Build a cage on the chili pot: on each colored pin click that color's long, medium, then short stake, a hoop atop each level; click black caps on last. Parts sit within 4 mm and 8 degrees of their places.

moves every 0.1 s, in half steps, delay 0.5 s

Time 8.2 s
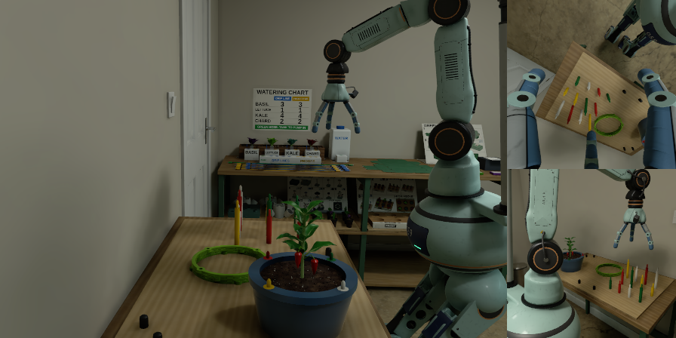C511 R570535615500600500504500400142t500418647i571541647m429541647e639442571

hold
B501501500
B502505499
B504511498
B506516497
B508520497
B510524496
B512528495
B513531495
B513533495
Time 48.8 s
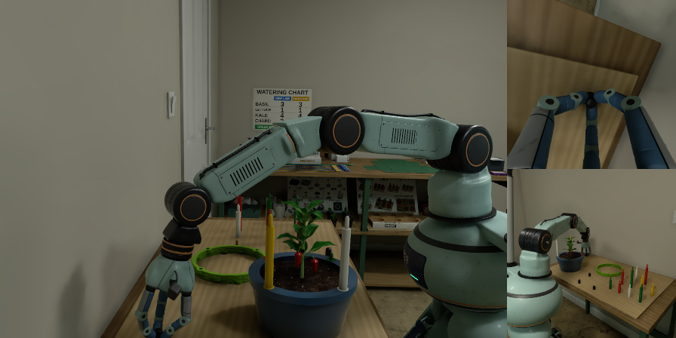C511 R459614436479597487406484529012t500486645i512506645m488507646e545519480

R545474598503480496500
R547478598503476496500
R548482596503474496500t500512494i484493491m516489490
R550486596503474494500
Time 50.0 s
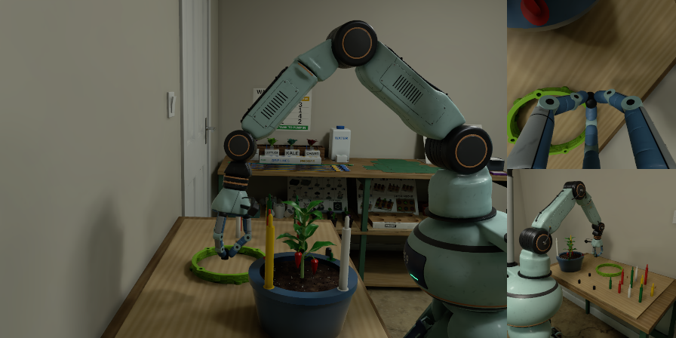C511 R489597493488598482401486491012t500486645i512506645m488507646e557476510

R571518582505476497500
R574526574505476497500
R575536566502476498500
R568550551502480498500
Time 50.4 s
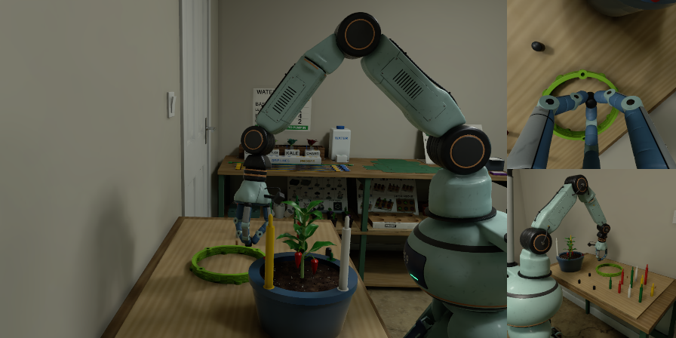C511 R504597516493598481405488470012t500486645i512506645m488507646e564469522

R557558535504484499500
R535554519502488498500
R517544507502492498500
R506526503
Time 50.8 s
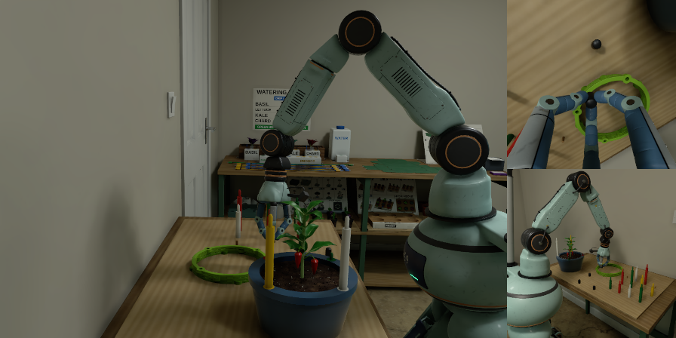C511 R519602531497598483411489455012t500486645i512506645m488507646e566467528

Ri485493492m516488489
hold
hold
R502508498
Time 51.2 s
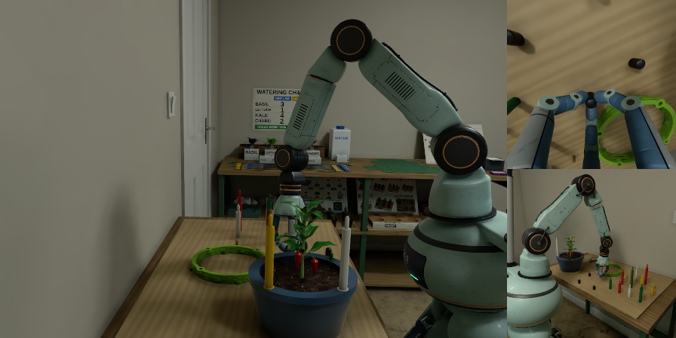C511 R529613537500599483417491445012t500486645i512506645m488507646e563471534

R502516498
R502516500
R500512502
Ri486494492m515489490
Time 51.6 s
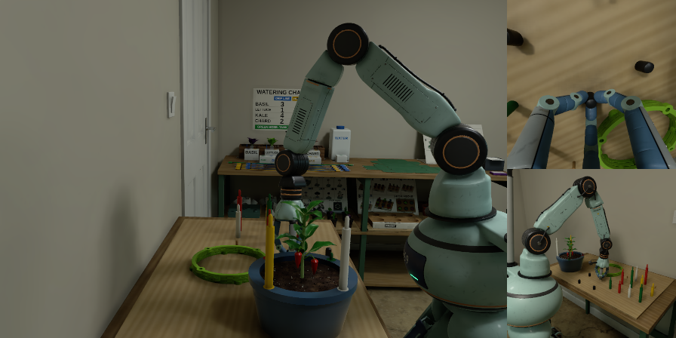C511 R530615538500599484417491444012t500486645i512506645m488506646e561473535

hold
hold
R500500500
hold
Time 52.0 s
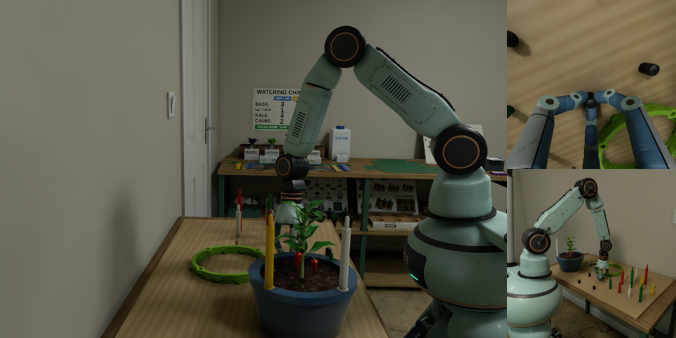C511 R530618537500599484417491444011t500486645i512506645m488506645e560475535

hold
hold
R500500500
hold
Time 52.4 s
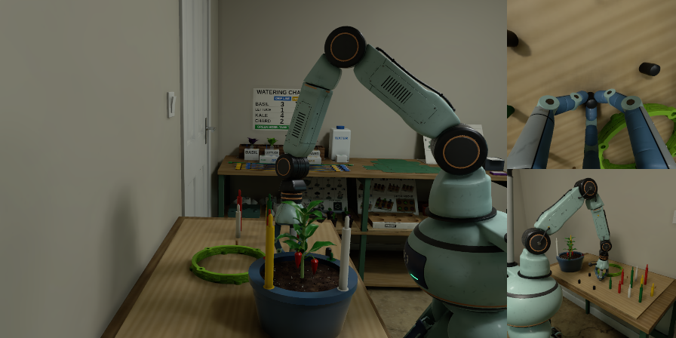C511 R530618537500599484417491444012t500486645i512506645m488507645e560475535

hold
hold
Rt500508496i489495495m511492494
R500504500t500502499i497499499m503498499
Rt500499500i501501500m499501500
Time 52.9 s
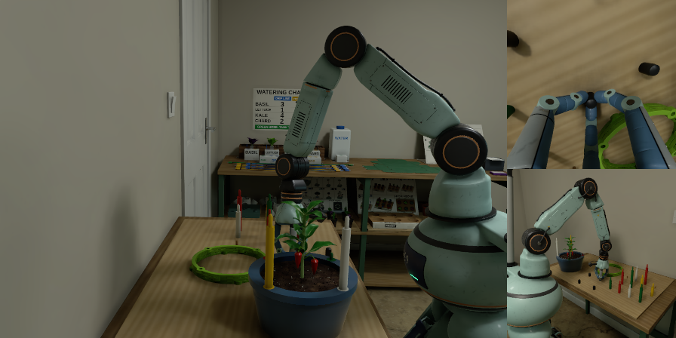C511 R530618537500599484417491444012t500486645i512506645m488506645e560475535

R500504500t500497500i503502500m497501500
Rt500495500i504503500m495502500
Rt500490500i508505500m492504500
Rt500493501i507504501m493504501
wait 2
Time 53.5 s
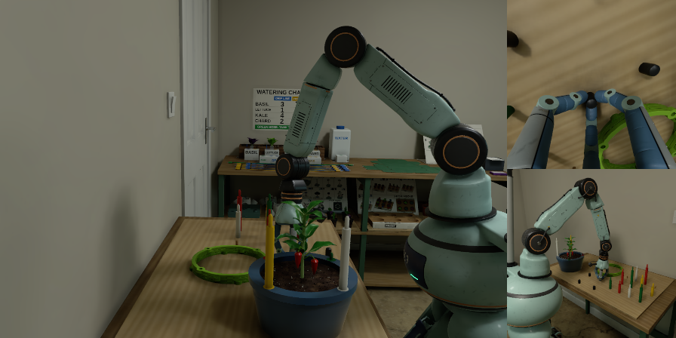C511 R530618537500599484417491444014t500485646i513507646m487507646e560475535

Rt500498501
hold
hold
R500484502
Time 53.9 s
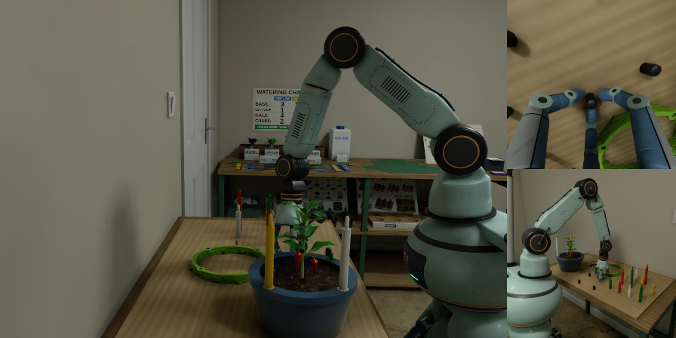C511 R530618537500599484417491444030t500476646i520511646m480511646e560475535

R499462504t500497501
R497436518502496500500t500499500
R492416533502492500500t500501500
R488406547504490499500t500501500
R485410558506486499500
R482414566508484499500
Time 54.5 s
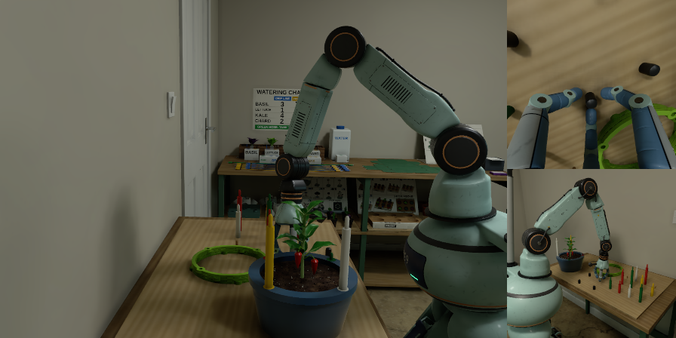C511 R530615538500599484417491444034t500475647i521512646m478512647e562472535

R479418571508484499500
R480428578508484499500
R479436584508484501500
R473450591508484501500
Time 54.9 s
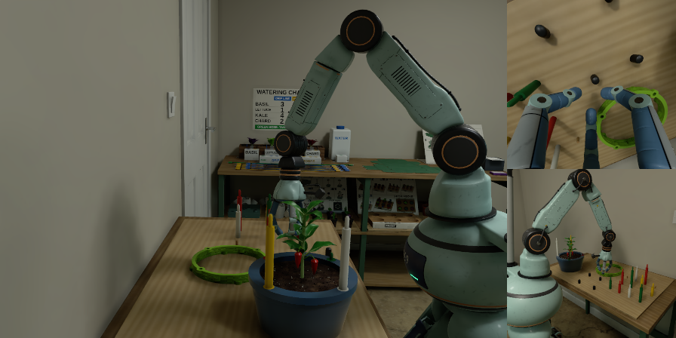C511 R528597546501599487421492439034t500475647i521512646m478512647e574462535

R472464597508484501500
R473490593508484501500
R477512583508486501500
R483528558506490501500
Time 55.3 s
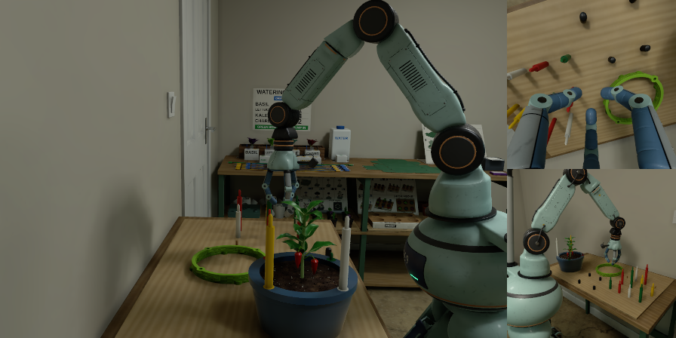C511 R524582560501600492428495431034t500475647i521512646m478512647e578459536

R492532533504494503500
R498522514
R500508502502498500500
hold
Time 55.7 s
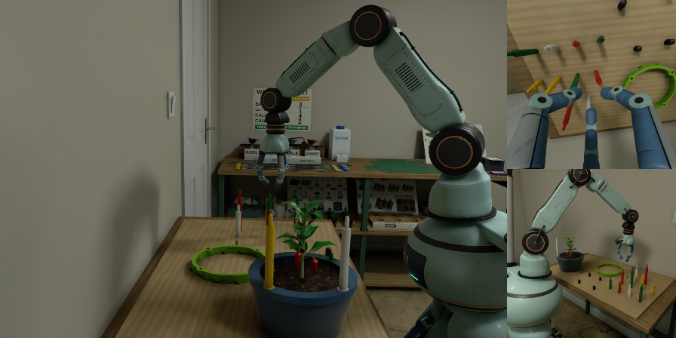C511 R518575583501600497439499421034t500475647i521512646m478512647e576464545

hold
R500516500
R500534500
R500552498
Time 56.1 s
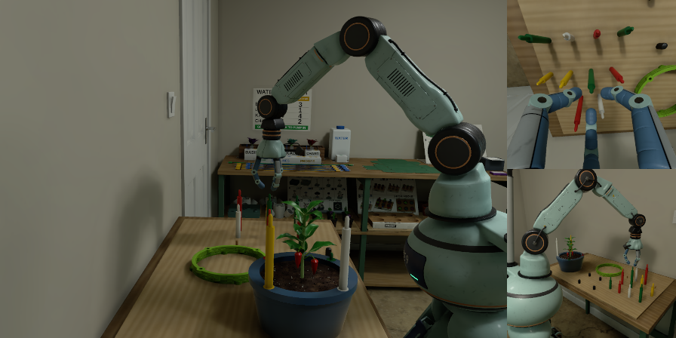C511 R516580590500600499442499419034t500475647i521512646m478512647e573467548

R498562500t500501500i499500500m501500500
R500554500t500505498i495498498m506497498
R500538500t500505500i496498500m504498500
R500520500t500504500m503499500
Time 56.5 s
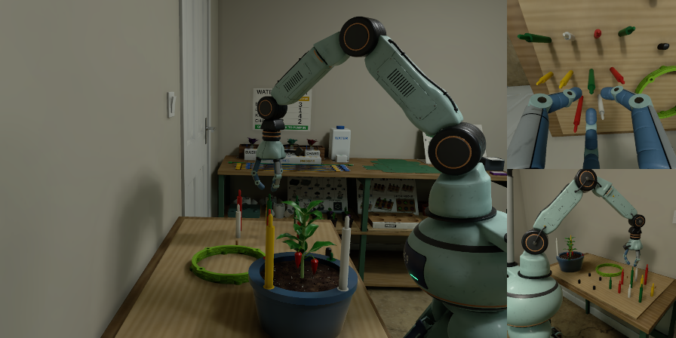C511 R516581590500600500442500418034t500475647i521512646m478512647e573467548

R500508500t500507498i492495497m508496497
R500502500t500504500i497498500m503498500
Rt500504501i498498501m503498501
Ri500500502
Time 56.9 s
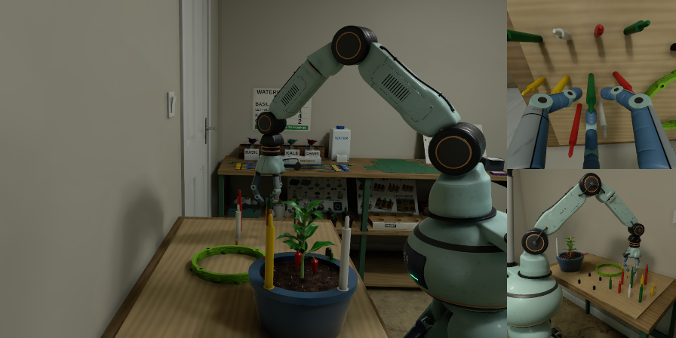C511 R516594589500600500442500418028t500478646i519511646m481511646e568473551

Rt500502501i498499501m502499501
Rt500508496i491495495m509495495
Rt500501500i498499500m502499500
Rt500506497i493496496m508496496
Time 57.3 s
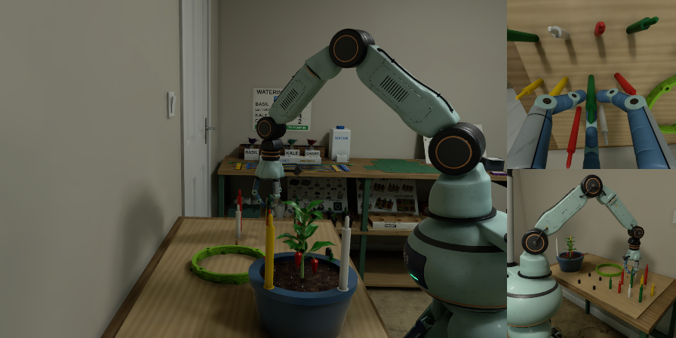C511 R516596589500600500442500418016t500484646i514508645m486508645e567474551

Rt500511495i487493493m513492493
R500496500m514492492
R500482500t500509496i489494494m511493494
R504462499t500507496i491495495m510494494
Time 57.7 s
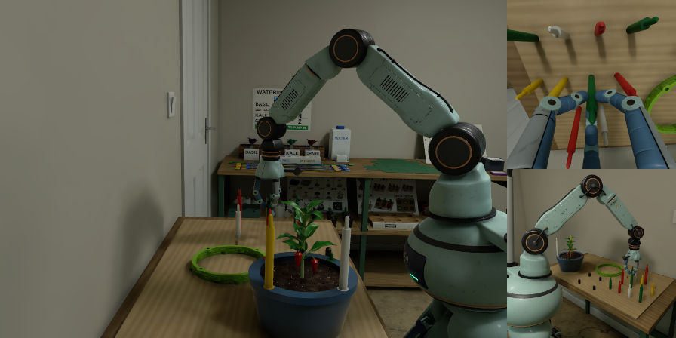C511 R516596589500600500442500418012t500487646i512507646m488507646e567474551

R516438489t500506497i492495496m509495495
R529420473i493496496m508496495
R539420454500502500500m508496496
R546430435
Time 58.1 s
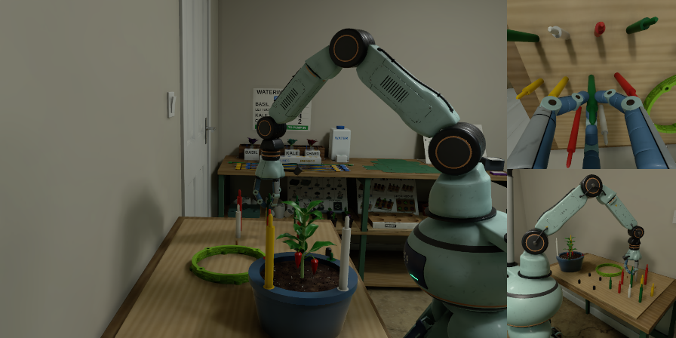C511 R516594589500600500442500418011t500487646i512507646m488507646e568473551

R547440421498504500500i491495495m509495495
R542448412498504498500t500508497i490494495m510494495
R537458407498504498500
R534464402498504498500t500508496
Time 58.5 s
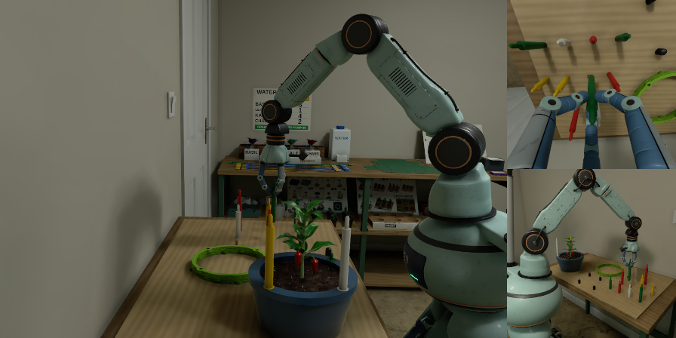C511 R520580585500600500442500419011t500487646i512507646m488507646e574465546

R531466398498506500500t500507496i491495495m509494495
R529470397498506500500t500506497i493496496m507495496
R525474395498504498500t500505498i494497497m507496497
R521478392498504498500i493496497m507496496
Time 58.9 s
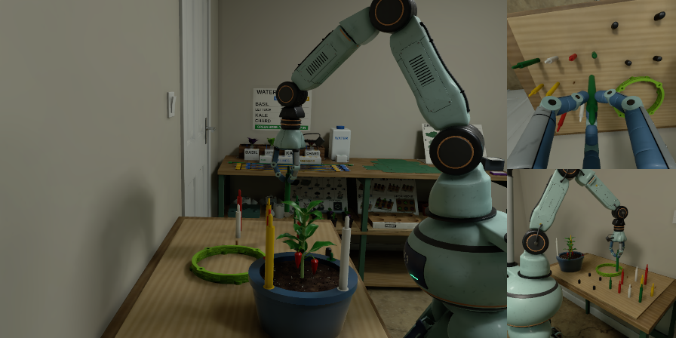C511 R530568568500600500440500420011t500487646i512507646m488507646e588453534

R520482392498504500500t500506497
R518484389498506500500
R516486391t500505498i494497497m506496497
R514488391496504499500
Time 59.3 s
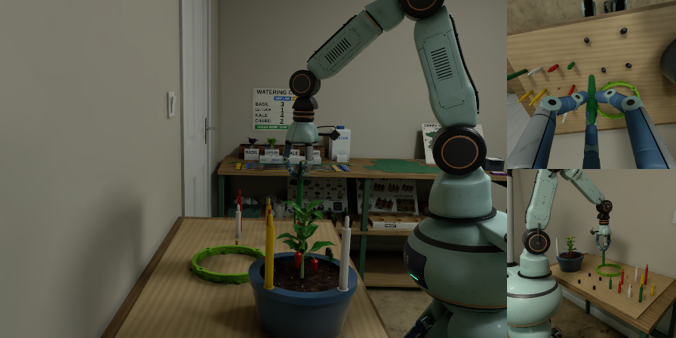C511 R537561546499600501436500423011t500487646i512507646m488507646e601446523

R512492388496506499500
R510498388
R506502387498504500500i495497497m506497497
R505508391498506500500t500504498
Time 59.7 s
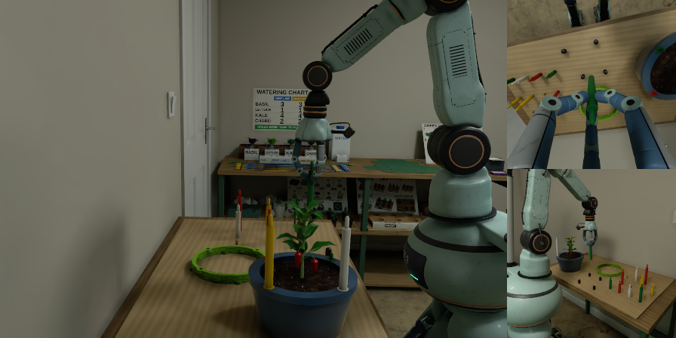C511 R541556519500600501434501425011t500487646i512507646m488507646e613443517

R504516401i496497498m505498498
R502522421496502499500
R501524447496502499500i495497498m506497497
R499522471
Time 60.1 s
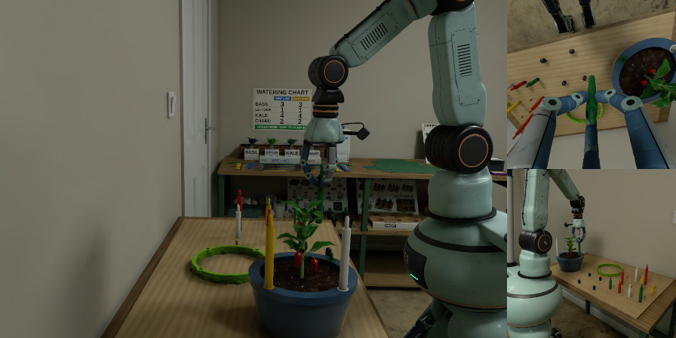C511 R544555498499600501431500427012t500487647i512507646m488507646e613443517

R500514488
hold
R500502500
hold
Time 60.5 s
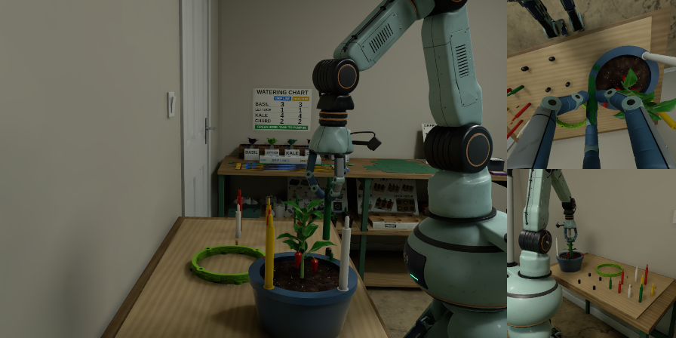C511 R544559479500600501429500429012t500487646i513507646m488507646e607444513

hold
hold
R513502498
R523506496
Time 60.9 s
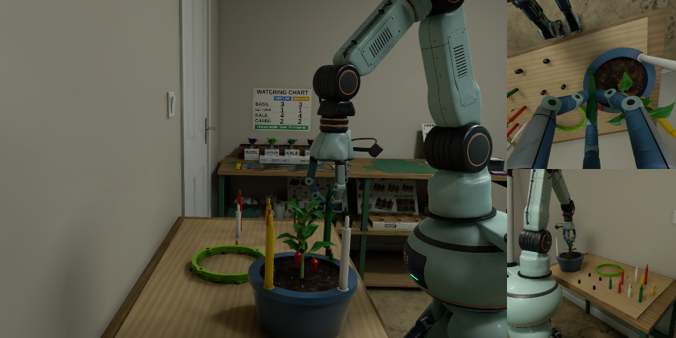C511 R544561477500600500429500430012t500487646i513507646m488507646e604445511

R517510497
R504512499t500506497i492496496m507495496
R500516500t500512494i485492491m514491491
R500520500t500517490i478488485m521487485
R500522500t500518490i478487485m522487485
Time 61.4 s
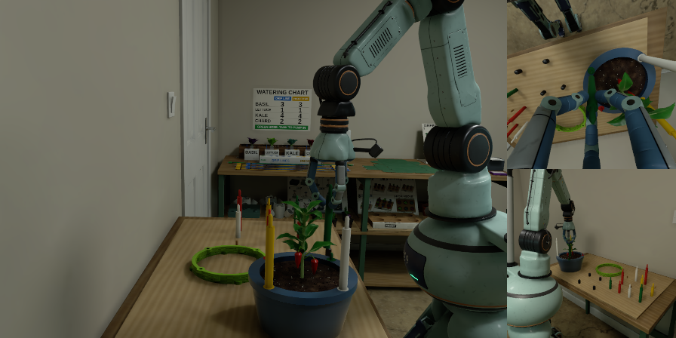C511 R545561477500600500429500430012t500487646i513507646m488507646e605445511

R500524500t500518489i477487484m523487484
R498526500t500519489i477486483m524487483
R500526500i476486483
R502526500
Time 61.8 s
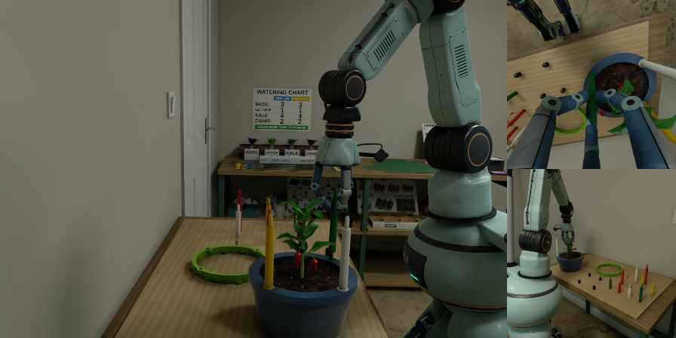C511 R548565476500600500429500430010t500488646i512507646m488507646e604445511

R502520498
R500506498
R500494500
R502494500
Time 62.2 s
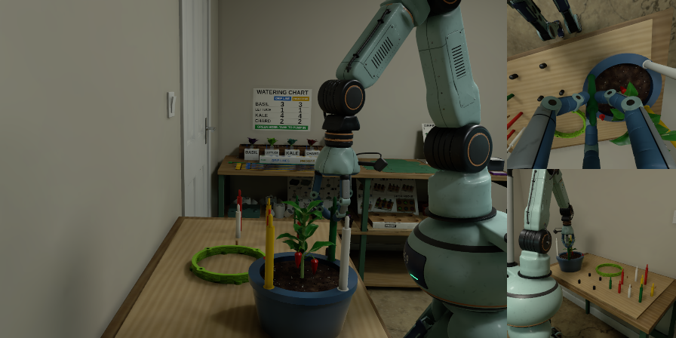C511 R547569476499600500429499430009t500488645i511507645m489506645e601446509

hold
hold
Rt500510495i487492493m513492493
R500498498t500499500i499500500m500499500
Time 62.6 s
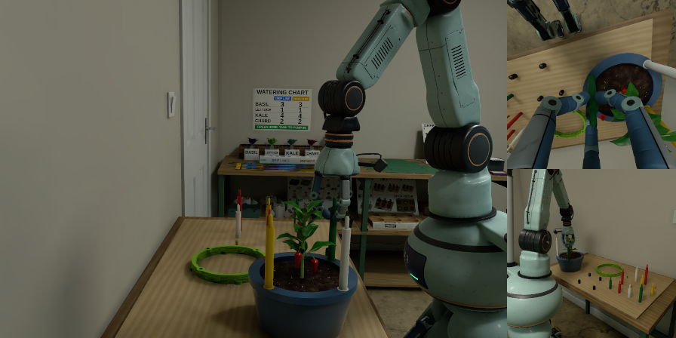C511 R547569476499600500429499430009t500489645i511507645m489507645e602446510

Rt500498500i502501500m498501500
Rt500496500i503502500m497502500
Rt500490500i509505500m492505500
Rt500489500m491506500
Rt500492500m494504500
hold
R500492500i501500501
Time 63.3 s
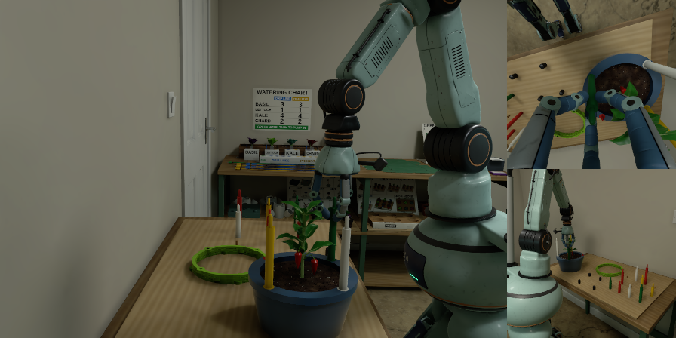C511 R547568476500600500429500430013t500486646i513508646m487507646e602446510

R500474500
R499450504
R498426510
R489422528500498500500
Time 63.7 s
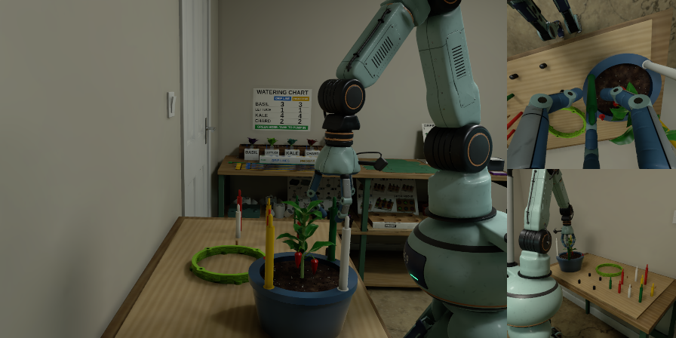C511 R548568476500600500429500430033t500476646i520512646m479512646e602446510

R473442560500494500500
R460468586502490498500t500500501
R456486598502486498500
R454496599502480500500
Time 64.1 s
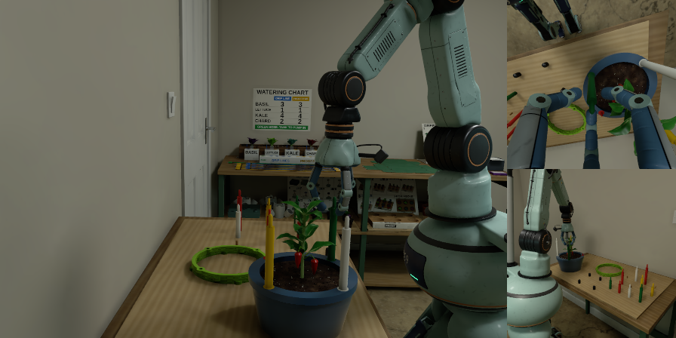C511 R547562476499600500429499429034t500475646i522513647m478513646e606445512

R454502599502476500500
R453508601502476500500
R455512602502476500500
R456514600502474500500
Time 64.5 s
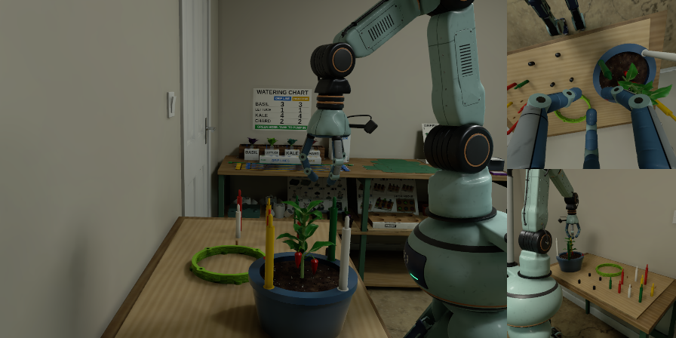C511 R541549491500600499433500426034t500475647i522513647m478513646e612443516

R454514597502474502500
R454516599504474503500
R455518602504474501500
R456520600502474500500
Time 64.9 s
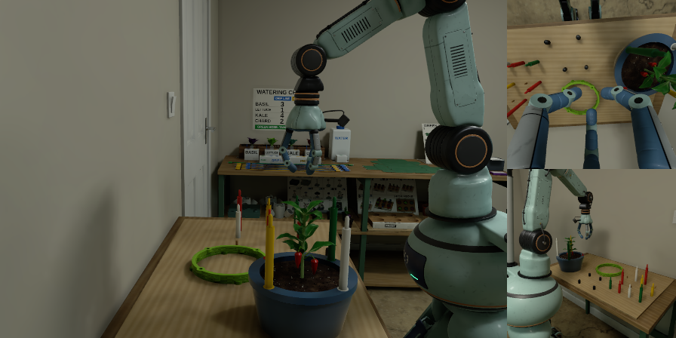C511 R532549510500600499445499416034t500475647i521513647m478513646e608444517

R454522597502476500500
R456524598502476500500
R456526600502474502500
R456528598502474502500
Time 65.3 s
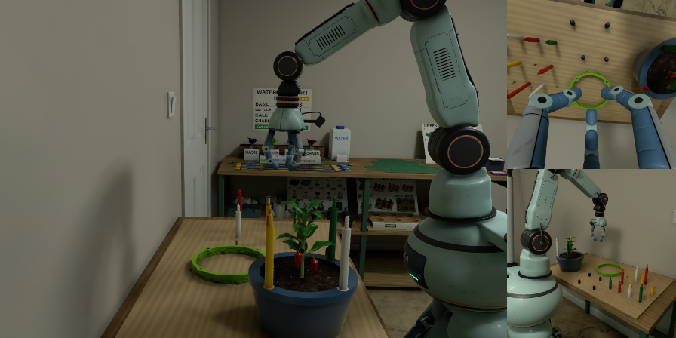C511 R521552535500600499465499406034t500475647i521513647m478513646e594448522

R456530596502474500500
R456532596502474500500
R456534598504474503500
R456538596504476503500
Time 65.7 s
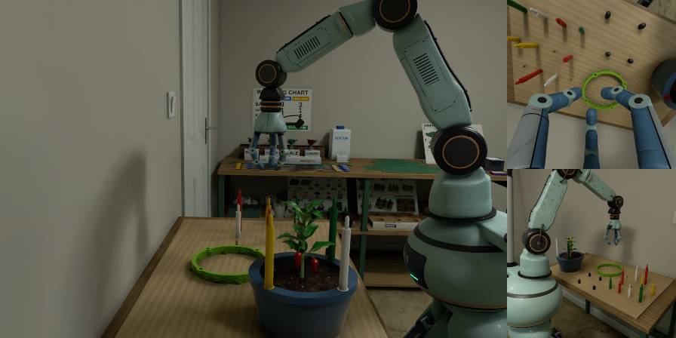C511 R512557556501600499483499401034t500475647i521513647m478513646e582456531

R457544592502476500500
R463550583502478500500
R470554568502482502500
R477550547502488502500
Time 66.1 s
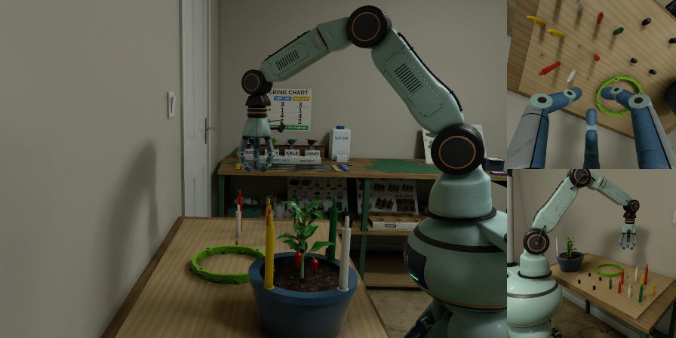C511 R503562575501600499500499400034t500475647i521513647m478513646e573464539

R487540526502492502500
R494528511
R497512504502498500500
R500504500
